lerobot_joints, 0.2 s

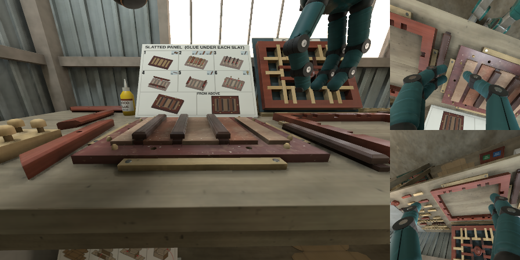R joints 125 117 -59 134 107 -102 -42, 370 -371 202, 29 -17 -94, 2 98 -17, 126, tips 0 -75 146, 12 74 147, -12 74 147. L joints 126 26 -64 91 -84 101 -146, 426 -101 109, 1 -2 -100, -50 87 -3, 29, tips 0 24 146, 12 -23 147, -12 -23 147. Torso joints 349. Base. Head 14 17. Camera 181 23 95, 93 23 -30, 25 -97 0
{"right_j1.pos": 125.0, "right_j2.pos": 116.6, "right_j3.pos": -58.7, "right_j4.pos": 133.9, "right_j5.pos": 107.5, "right_j6.pos": -102.0, "right_j7.pos": -42.3, "right_grip.pos": 100, "right_thumb_x.pos": 0.0, "right_thumb_y.pos": -74.9, "right_thumb_z.pos": 145.6, "right_index_x.pos": 11.5, "right_index_y.pos": 73.7, "right_index_z.pos": 146.7, "right_middle_x.pos": -11.5, "right_middle_y.pos": 73.7, "right_middle_z.pos": 146.7, "left_j1.pos": 125.7, "left_j2.pos": 26.0, "left_j3.pos": -63.7, "left_j4.pos": 91.0, "left_j5.pos": -83.6, "left_j6.pos": 100.7, "left_j7.pos": -146.2, "left_grip.pos": 23, "left_thumb_x.pos": 0.0, "left_thumb_y.pos": 23.9, "left_thumb_z.pos": 145.6, "left_index_x.pos": 11.5, "left_index_y.pos": -22.7, "left_index_z.pos": 147.0, "left_middle_x.pos": -11.5, "left_middle_y.pos": -22.6, "left_middle_z.pos": 147.1, "t1.pos": 348.8, "forward.pos": 0.0, "left.pos": 0.0, "turn_left.pos": 0.0, "pan.pos": 14.2, "tilt.pos": 17.2}

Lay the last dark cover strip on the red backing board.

{"right_j1.pos": 125.0, "right_j2.pos": 116.0, "right_j3.pos": -58.6, "right_j4.pos": 133.8, "right_j5.pos": 107.4, "right_j6.pos": -102.3, "right_j7.pos": -41.8, "right_grip.pos": 100, "right_thumb_x.pos": 0.0, "right_thumb_y.pos": -74.9, "right_thumb_z.pos": 145.6, "right_index_x.pos": 11.5, "right_index_y.pos": 73.6, "right_index_z.pos": 146.8, "right_middle_x.pos": -11.5, "right_middle_y.pos": 73.6, "right_middle_z.pos": 146.8, "left_j1.pos": 125.5, "left_j2.pos": 26.3, "left_j3.pos": -63.7, "left_j4.pos": 91.2, "left_j5.pos": -83.6, "left_j6.pos": 100.6, "left_j7.pos": -146.4, "left_grip.pos": 23, "left_thumb_x.pos": 0.0, "left_thumb_y.pos": 23.9, "left_thumb_z.pos": 145.6, "left_index_x.pos": 11.5, "left_index_y.pos": -22.8, "left_index_z.pos": 147.0, "left_middle_x.pos": -11.5, "left_middle_y.pos": -21.9, "left_middle_z.pos": 147.0, "t1.pos": 348.8, "forward.pos": 3.1, "left.pos": 4.4, "turn_left.pos": -1.1, "pan.pos": 14.3, "tilt.pos": 17.2}
